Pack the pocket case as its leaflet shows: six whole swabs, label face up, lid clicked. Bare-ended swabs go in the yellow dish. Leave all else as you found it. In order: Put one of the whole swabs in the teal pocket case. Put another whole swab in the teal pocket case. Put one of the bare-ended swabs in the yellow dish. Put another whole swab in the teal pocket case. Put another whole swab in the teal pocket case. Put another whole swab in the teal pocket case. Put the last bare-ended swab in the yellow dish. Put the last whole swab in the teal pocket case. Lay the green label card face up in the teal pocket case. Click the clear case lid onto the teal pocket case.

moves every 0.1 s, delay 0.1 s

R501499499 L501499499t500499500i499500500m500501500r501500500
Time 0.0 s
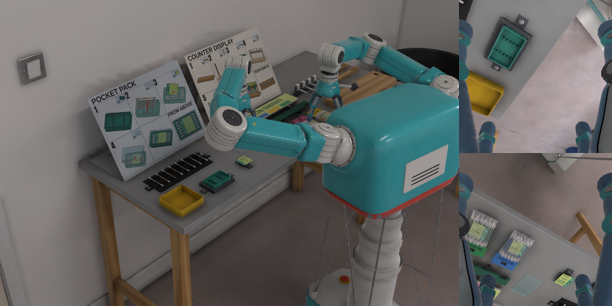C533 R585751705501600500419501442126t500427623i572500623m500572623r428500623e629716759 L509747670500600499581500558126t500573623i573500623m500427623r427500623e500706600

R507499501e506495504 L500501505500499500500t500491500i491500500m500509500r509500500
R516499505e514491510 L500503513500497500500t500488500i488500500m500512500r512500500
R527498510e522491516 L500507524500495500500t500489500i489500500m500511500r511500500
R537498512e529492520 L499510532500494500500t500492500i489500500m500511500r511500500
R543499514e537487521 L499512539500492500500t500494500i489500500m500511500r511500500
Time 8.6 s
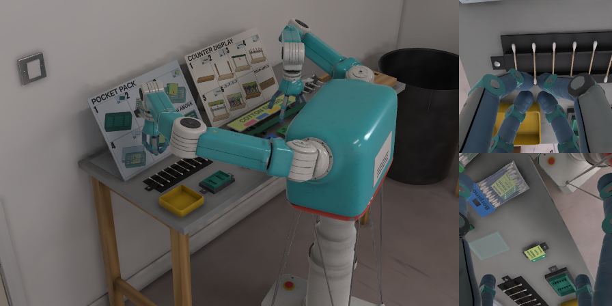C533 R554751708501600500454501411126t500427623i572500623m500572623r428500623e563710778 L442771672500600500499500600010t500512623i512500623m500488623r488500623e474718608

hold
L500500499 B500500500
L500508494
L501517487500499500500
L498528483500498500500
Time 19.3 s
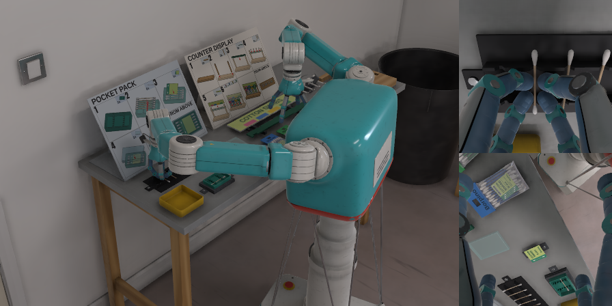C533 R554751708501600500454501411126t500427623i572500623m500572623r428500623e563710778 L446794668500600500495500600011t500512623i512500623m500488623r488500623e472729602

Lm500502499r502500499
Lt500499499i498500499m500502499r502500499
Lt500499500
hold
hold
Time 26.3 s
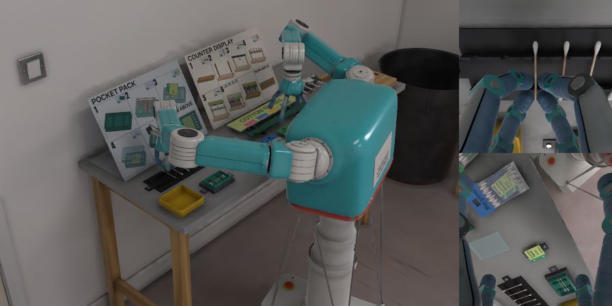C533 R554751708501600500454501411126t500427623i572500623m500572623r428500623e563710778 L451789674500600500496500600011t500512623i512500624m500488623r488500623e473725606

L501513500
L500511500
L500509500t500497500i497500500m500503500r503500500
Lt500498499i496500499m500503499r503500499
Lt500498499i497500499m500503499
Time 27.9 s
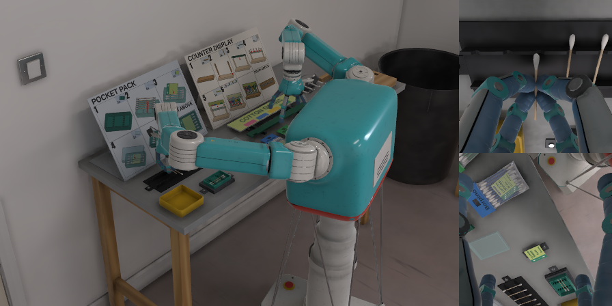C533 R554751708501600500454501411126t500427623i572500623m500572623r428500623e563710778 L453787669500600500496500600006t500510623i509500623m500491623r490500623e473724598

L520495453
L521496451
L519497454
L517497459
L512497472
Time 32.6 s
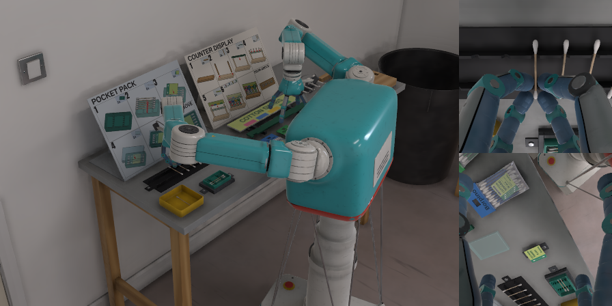C533 R554751708501600500454501411126t500427623i572500623m500572623r428500623e563710778 L456788679500600500496500600011t500512623i511500623m500488623r488500623e473725610

L501510500
L501513500
L501512500
L500511500
L500507500t500499500i499500500m500501500r502500500
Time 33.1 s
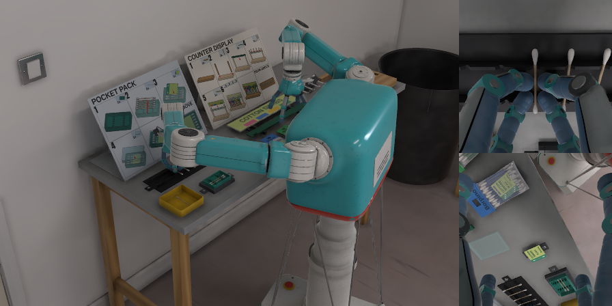C533 R554751708501600500454501411126t500427623i572500623m500572623r428500623e563710778 L456794679500600500496500600011t500512623i511500623m500488623r488500623e473728610

Lm500502499r502500499
L501499500r502500499
Lt500499500i499500500m500502499r502500499
hold
hold
hold
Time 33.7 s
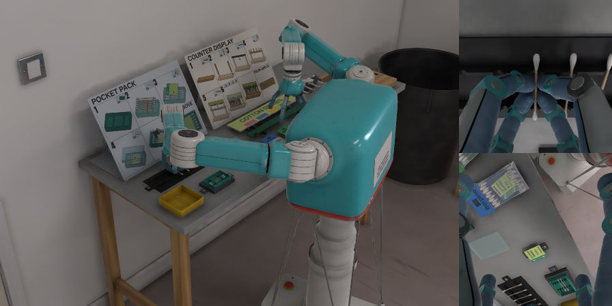C533 R554751708501600500454501411126t500427623i572500623m500572623r428500623e563710778 L456795680500600500496500600008t500511623i510500622m500490622r490500622e473729611

hold
hold
L500492500
L501485499500501500500
L506480497501506500500
L512480495500513500500
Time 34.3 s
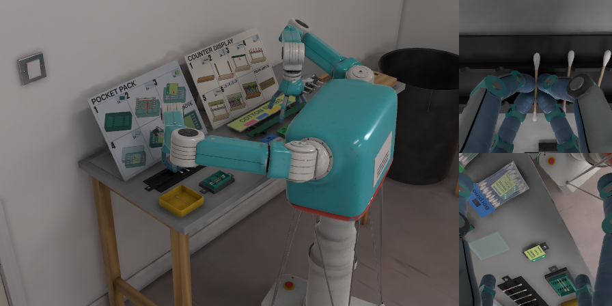C533 R554751708501600500454501411126t500427623i572500623m500572623r428500623e563710778 L456793679500600500496500600008t500511623i510500622m500490622r490500622e473727610

L520485491500523500500
L528492488500532500500
L534495485500540500500
L539496483500545500500
L541497482500547500500
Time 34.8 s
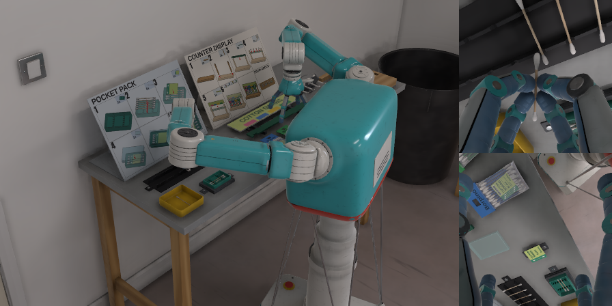C533 R554751708501600500454501411126t500427623i572500623m500572623r428500623e563710778 L468786674500600500544500590008t500511623i510500622m500490622r490500622e473724603

L541497482500547500500
L538496483500544500500e501496488
L535497485499540500500e501493491
L528497488499532500500e501495496
L521498491499524500500e500499497
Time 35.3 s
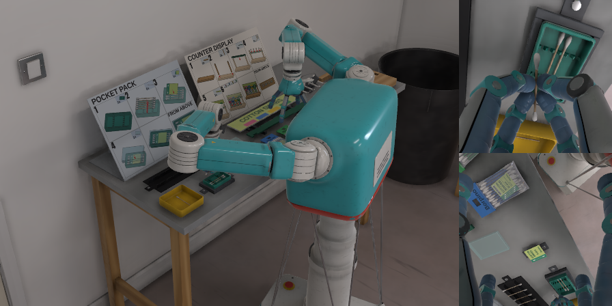C533 R554751708501600500454501411126t500427623i572500623m500572623r428500623e563710778 L488785665500600500596500527008t500511623i510500622m500490622r490500622e473722595

L511497495500513500500e500501498
L504498498
L501499499500500499500
L500499500
hold
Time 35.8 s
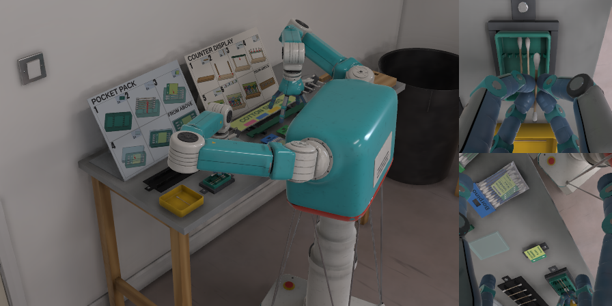C533 R554751708501600500454501411126t500427623i572500623m500572623r428500623e563710778 L494785663500600500600500505008t500511623i510500622m500490622r490500622e473722594

hold
hold
L501502500
L501505500
L501508500
L500509500
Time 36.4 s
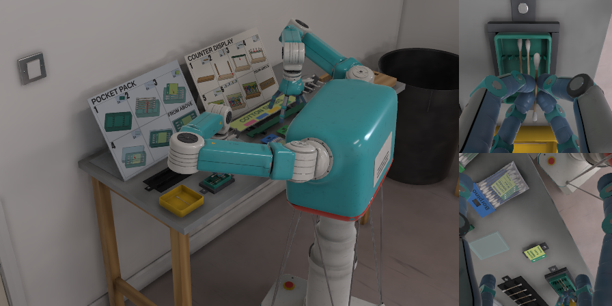C533 R554751708501600500454501411126t500427623i572500623m500572623r428500623e563710778 L494787663501600500600499505008t500511623i510500622m500490622r490500622e473723595

L500509500
L501507500
L501503500
hold
Li501500500m500500501r499500500
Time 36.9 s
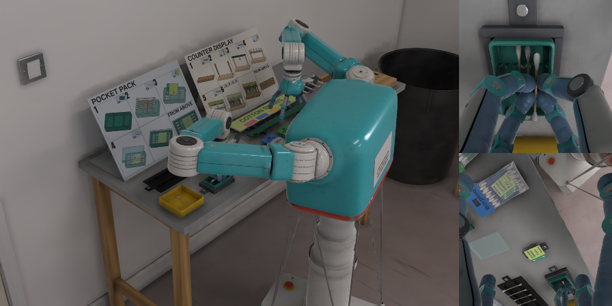C533 R554751708501600500454501411126t500427623i572500623m500572623r428500623e563710778 L494791663501600500600500505008t500511623i510500622m500490622r490500622e473725595

Lt500502500i503500501m500498501r498500501
Lt500503500i504500501m500497501r497500501
hold
Lr498500500
hold
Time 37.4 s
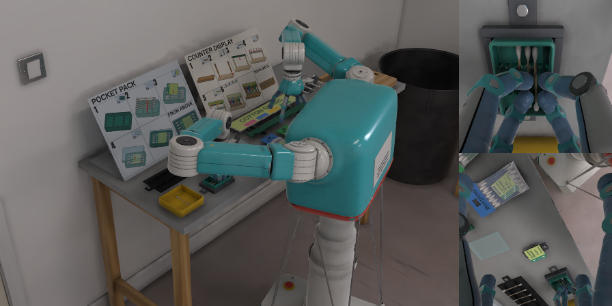C533 R554751708501600500454501411126t500427623i572500623m500572623r428500623e563710778 L494791663500600500600500505013t500514623i513500623m500487623r487500623e473725595

hold
L501493500
L500487500500499500500
L496484502500494500500
L491485505500488500500t500499500i499500500m500501500
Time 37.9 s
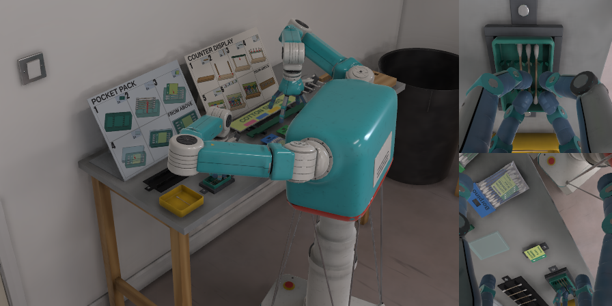C533 R554751708501600500454501411126t500427623i572500623m500572623r428500623e563710778 L494788664500600500600500506014t500514623i514500623m500487623r487500623e473724595

L484490511500478500500i497500498m500503498r502500499
L478497516500468500500t500498500i498500500m500501500r502500500
L472501519500460500500i497500499m500503499r502500499
L468502521500455500500e500500517
L466503522500453500500i501500500m500500501r500500501
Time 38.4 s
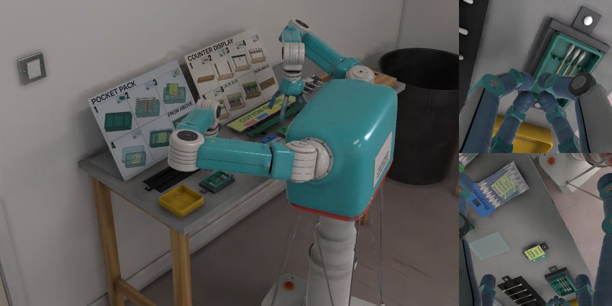C533 R554751708501600500454501411126t500427623i572500623m500572623r428500623e563710778 L484785670501600500586499551011t500512623i512500623m500488623r488500623e473723599

L466502522500453500500i501500501m500499501
L468502520500456500500
L471502519500460501500
L477502515500467501500
L484501511500476500500
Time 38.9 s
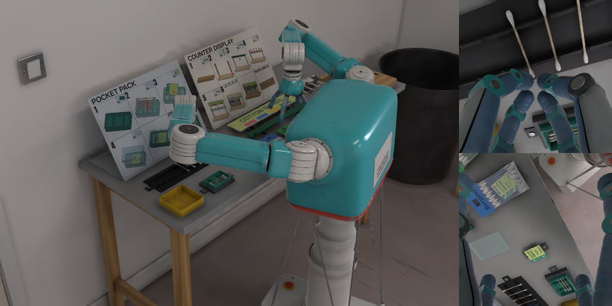C533 R554751708501600500454501411126t500427623i572500623m500572623r428500623e563710778 L466787682501600500519500598010t500512623i512500623m500489623r488500624e473724611

L491499506501487500500
L497498502501495501500
L500498499500499501500
hold
L501499500
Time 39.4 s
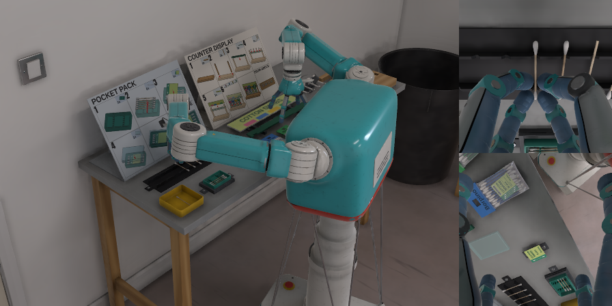C533 R554751708501600500454501411126t500427623i572500623m500572623r428500623e563710778 L461787685500600500495500600010t500512623i512500624m500489623r488500624e474725614

hold
hold
L501503500
L501507500
L501511500
L500513500
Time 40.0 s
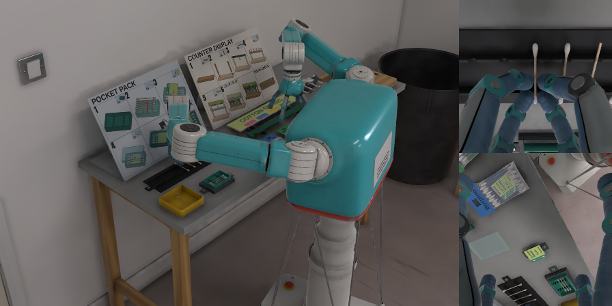C533 R554751708501600500454501411126t500427623i572500623m500572623r428500623e563710778 L461791685500600500495500600010t500512623i512500624m500489623r488500624e474727615

L501513500
L501509500t500497500i497500500m500502500r503500500
L501504500t500499499i496500498m500503498r504500498
Lt500499499
Lt500499500i498500499m500503499r503500499
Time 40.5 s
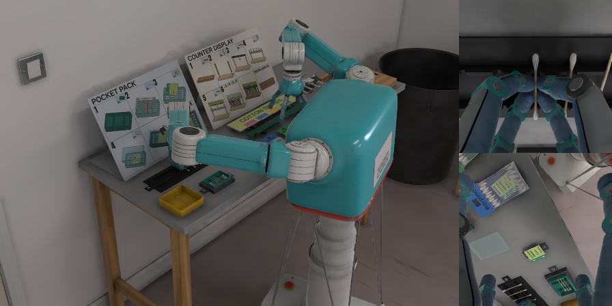C533 R554751708501600500454501411126t500427623i572500623m500572623r428500623e563710778 L461795685500600500495500600007t500511622i509500622m500490622r490500623e474729615

hold
L501498500
Lt500499499
L501497500
L501492500
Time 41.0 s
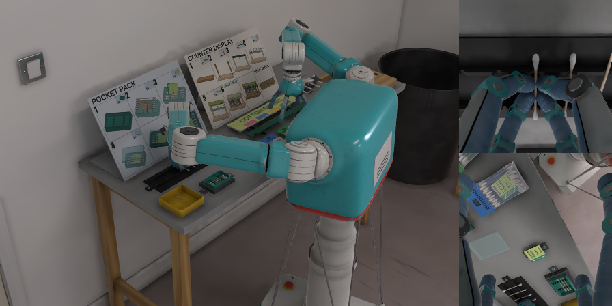C533 R554751708501600500454501411126t500427623i572500623m500572623r428500623e563710778 L461795685500600500495500600006t500510623i509500623m500491623r490500623e474729615

L501485499500502500500
L504481497500506500500
L509481494500512500500t500499500
L515486490500523500500
L521491487500532500500
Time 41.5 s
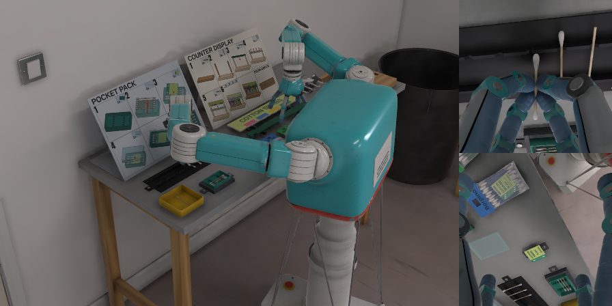C533 R554751708501600500454501411126t500427623i572500623m500572623r428500623e563710778 L463788684500600500509500600006t500510623i509500623m500491623r490500623e474726613

L526495484500539500500
L529496482500544500500e499494482
L531497480500547501500
L531496480500548501500i498501499r502501499
L529497482500545500500i498501499r502501499
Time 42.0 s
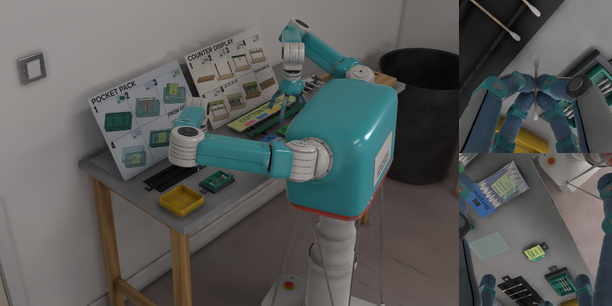C533 R554751708501600500454500411126t500427623i572500623m500572623r428500623e563710778 L478786674499600500578500563006t500510623i509500623m500491623r490500623e473723604

L526497484500540499500i498501499r502501499
L522497487499532500500i498501499r502501499
L516497490499524500500i498501499r502501499
L509498494500514500500i498501499r502501499
Li498501499r502501499
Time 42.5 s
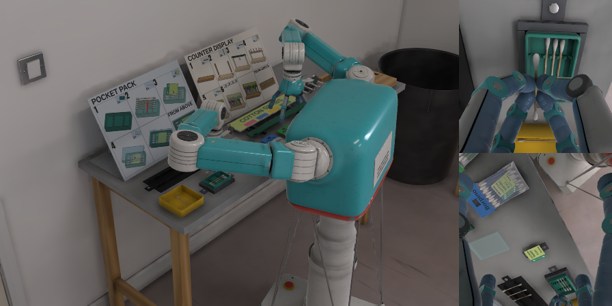C533 R554751708501600500454501411126t500427623i572500623m500572623r428500623e563710778 L489785667500600500600500506006t500510623i509500623m500491623r491500623e473723598

Li498501499r502501499
Li498501499r502501499
Li498501499m501502499r502501499
Li498501499m501502499r501501499
L501499500i498501499m501502499r501501499
L501502500i498501499m501502499r501501499
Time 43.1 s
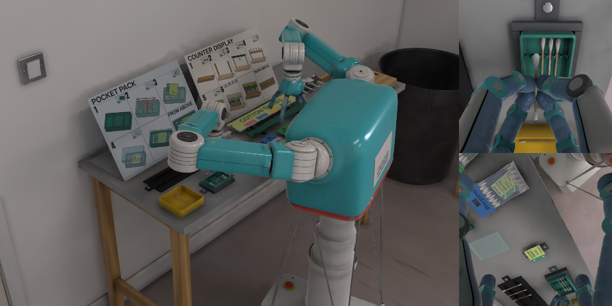C533 R554751708501600500454501411126t500427623i572500623m500572623r428500623e563710778 L490785667500600500600500505006t500510623i509500623m500491623r490500623e473723597

L501505500i498501499m501502499r502501499
L501508500i498501499r502501499
L501509500500501500500t500498499i498501499r502501499
L501508500i498501499m501501499r502501499
L500506500i498501499r502501499
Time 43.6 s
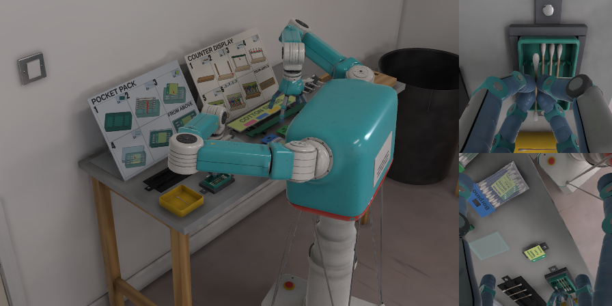C533 R554751708501600500454501411126t500427623i572500623m500572623r428500623e563710778 L490789667500600500600500504006t500510623i509500623m500491623r490500623e473725598

L500503500i498501499m501502499r502501499
Lt500499500i499501500m501501500r501501500
hold
Lt500501500i501500500m500499500r499500500
Lt500502500i502500500m500498500r498500500
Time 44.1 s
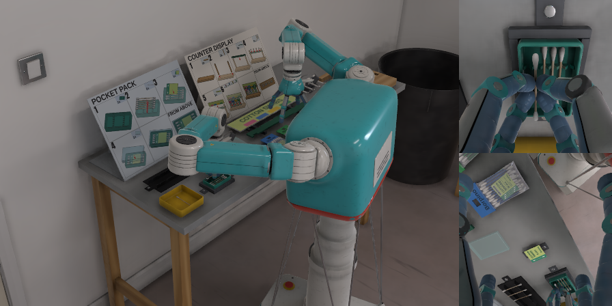C533 R554751708501600500454501411126t500427623i572500623m500572623r428500623e563710778 L490791667500600500600500504006t500510623i510500623m500490623r490500623e473726598

Lt500503500i503500500m500497500r497500500
hold
Li502500500
hold
Lt500501500i501500500m500499500r499500500
Li501500500m500499500
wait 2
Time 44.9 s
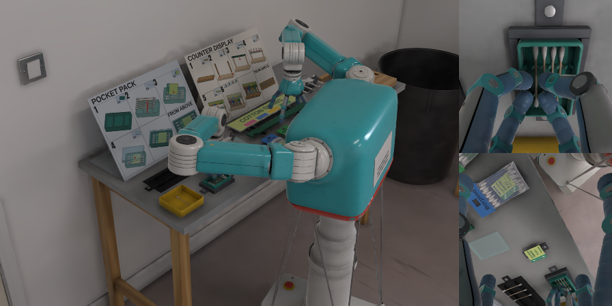C533 R554751708501600500454501411126t500427623i572500623m500572623r428500623e563710778 L490791667500600500600500504013t500514623i513500623m500487623r487500623e473726598

L501493500
L500487500500499500500
L498484503500494500500
L494485506500487500500r501500500e502491504
L489490511500478500500t500499500i498500499m500502499r503500499e501493509
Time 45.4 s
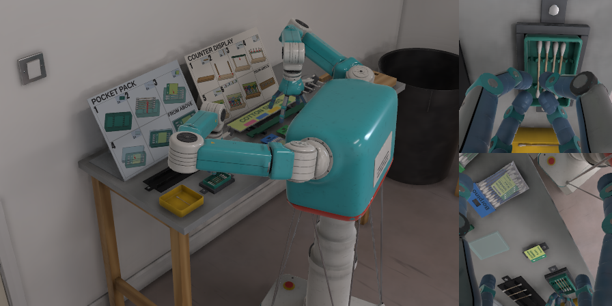C533 R554751708501600500454501411126t500427623i572500623m500572623r428500623e563710778 L488785669500600500599500514014t500514623i513500623m500487623r486500623e473723599

L484497516500468500500t500498500i499500500m500501500r502500500e500498512
L480501520500460500500i498500499m500502499r502500499e500501517
L477502523500456500500t500499499i498500499m500502499r502500499
L476502524500453500500t500499500i500500501m500500501r500500501
L476503524500453500500t500500501i500500501m500500501r499500501
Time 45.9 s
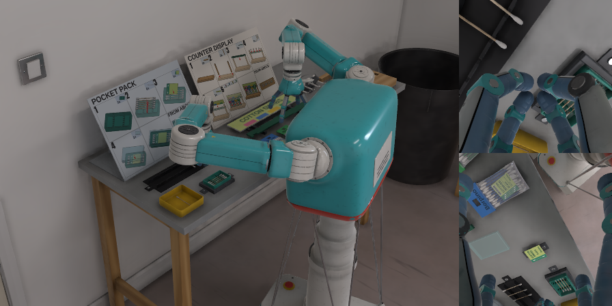C533 R554751708501600500454501411126t500427623i572500623m500572623r428500623e563710778 L478786679500600500570500571010t500512622i511500622m500489622r489500622e473723606

L478502522501456500500t500500501
L480502520501459500500
L484501516500466500500
L488501512500475501500
L494499506500487501500
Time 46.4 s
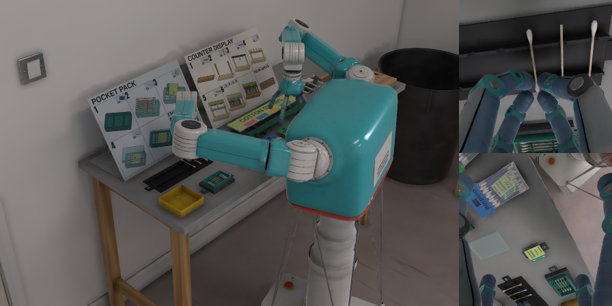C533 R554751708501600500454501411126t500427623i572500623m500572623r428500623e563710778 L466788690500600500500500600010t500512623i512500623m500488623r488500623e475725619

L499498502500495500500
L500498500
hold
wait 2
L501503500
L501508500
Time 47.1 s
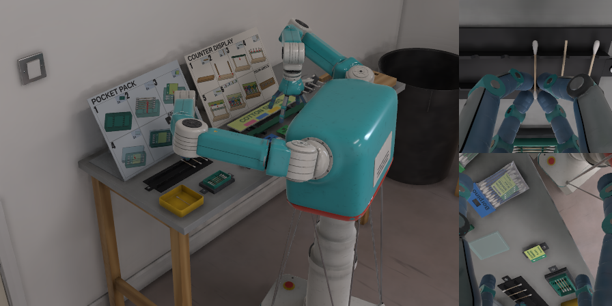C533 R554751708501600500454501411126t500427623i572500623m500572623r428500623e563710778 L466787690501600500495500600010t500512623i512500623m500488623r488500623e475725619

L501512500
L500513500
L500512500
L500509500500501501500t500499500i499500500m500501500r501500500
L501504500t500497499i497500499m500503499r503500499
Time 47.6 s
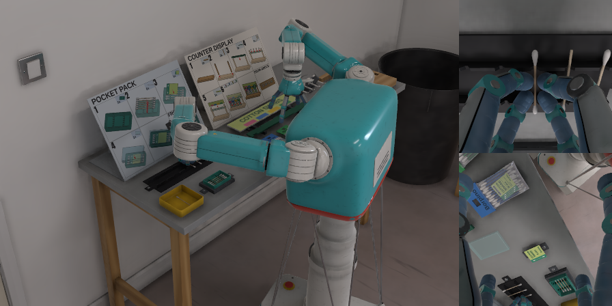C533 R554751708501600500454501411126t500427623i572500623m500572623r428500623e563710778 L466795691500600500496500600010t500512623i512500623m500488623r488500623e475729620

hold
Lr503500499
Lm500502499
hold
hold
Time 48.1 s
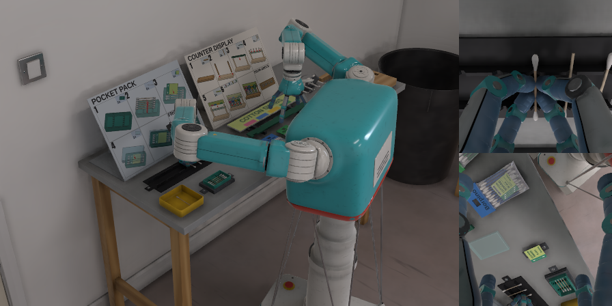C533 R554751708501600500454501411126t500427623i572500623m500572623r428500623e563710778 L466795691500600500496500600006t500510623i509500622m500490623r490500623e475729620

L500492500
L501485499500501500500
L504480496500506500500i498500499
L509480491500512500500
L516486485500522500500
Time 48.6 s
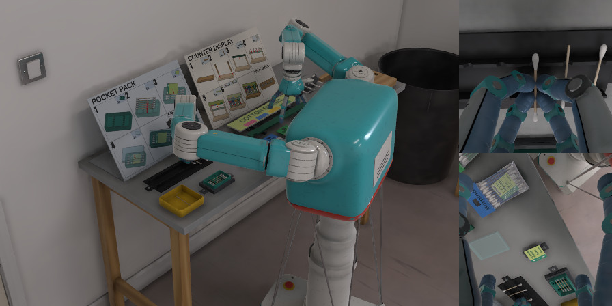C533 R554751708501600500454501411126t500427623i572500623m500572623r428500623e563710778 L466790690500600500500500600006t500510623i510500623m500490623r490500623e475727619

L522492479500532500500
L527495474500540500500e497492475
L530496471500544500500
L532496469500547500500
L531497469500547500500
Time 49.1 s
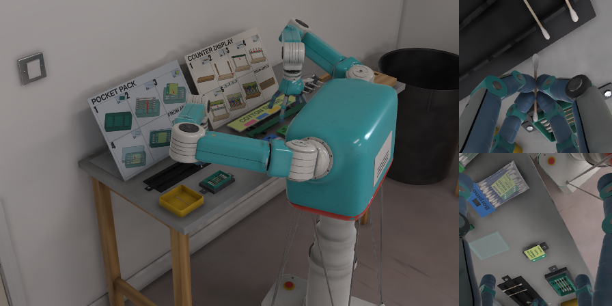C533 R554751708501600500454500411126t500427623i572500623m500572623r428500623e563710778 L478786679500600500558500581006t500510623i509500622m500490623r490500623e473723607

L529497471500545500500
L527496474499540500500
L522497479499532500500
L517498484500524500500
L509498491500514500500
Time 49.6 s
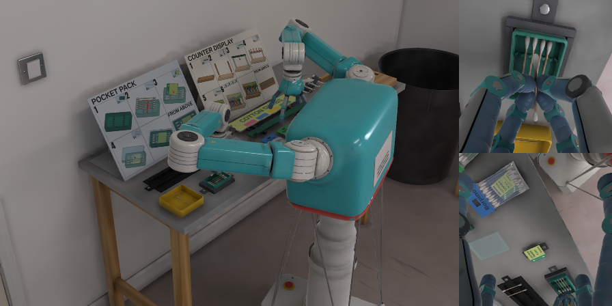C533 R554751708501600500454501411126t500427623i572500623m500572623r428500623e563710778 L493785664500600500599500517006t500510623i509500622m500490623r490500623e473722595

L503498497
hold
hold
L501502500
L501505500500500500500
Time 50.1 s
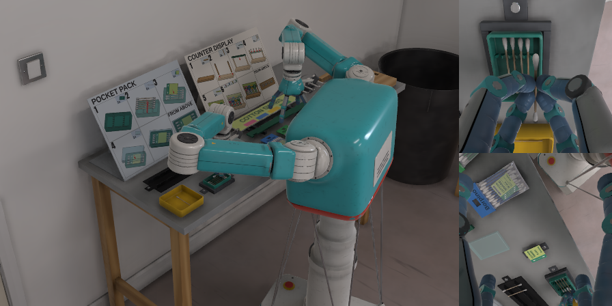C533 R554751708501600500454501411126t500427623i572500623m500572623r428500623e563710778 L495785662500600500600500505006t500510623i509500622m500490623r490500623e473722594

L501507500
L501508500500501500500
L501508501
L500507501
hold
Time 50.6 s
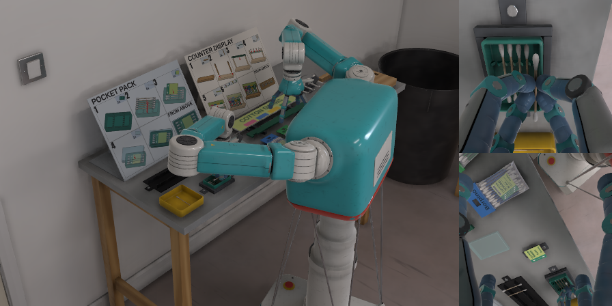C533 R554751708501600500454501411126t500427623i572500623m500572623r428500623e563710778 L496789662500600500600500503006t500510623i509500622m500490623r490500623e473724595

L501500499m501501500
Li499500500m500501500r501500500
Lt500501500i501500500m500499500r499500500
Lt500503500i502500500m500498500r498500500
Li503500500m500497500r497500500
